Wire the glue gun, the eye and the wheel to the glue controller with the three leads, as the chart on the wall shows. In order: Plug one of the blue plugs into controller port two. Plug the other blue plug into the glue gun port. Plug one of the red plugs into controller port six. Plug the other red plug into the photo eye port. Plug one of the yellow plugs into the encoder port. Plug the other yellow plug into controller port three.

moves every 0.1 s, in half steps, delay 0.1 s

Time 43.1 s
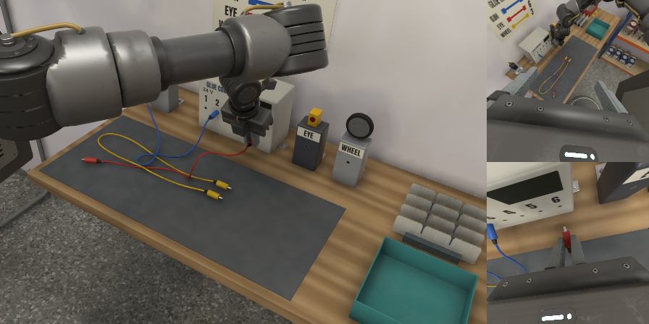C539 R517676487519593532587500450013e523576417 L407565458575566501491512401110e313523501

hold
hold
hold
R505500507
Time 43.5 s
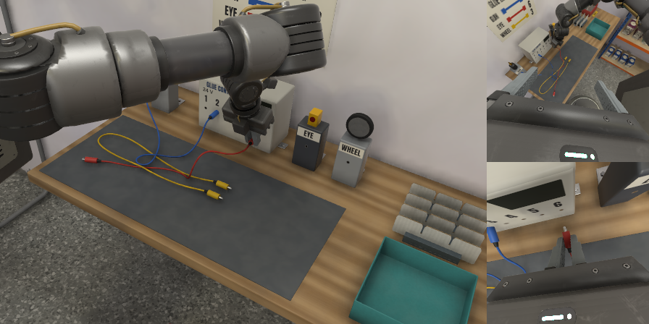C539 R517676488519593532587500450013e522577418 L407565458575566501491512401110e313523501

R510500515
R513500522
R516500526
R514500527
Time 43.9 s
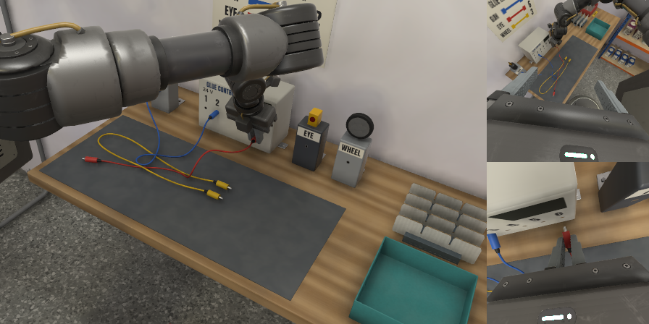C539 R519676491519593532587500450013e522577419 L407565458575566501491512401110e313523501

R513498522
R512498521502502499500
R512500521
R513500522
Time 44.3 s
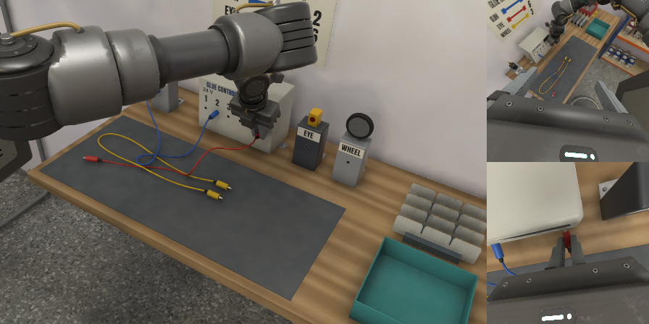C539 R521676495519593532586500450013e520578422 L406565457575566501491512401110e313523501

R515500521
R514500520
hold
hold
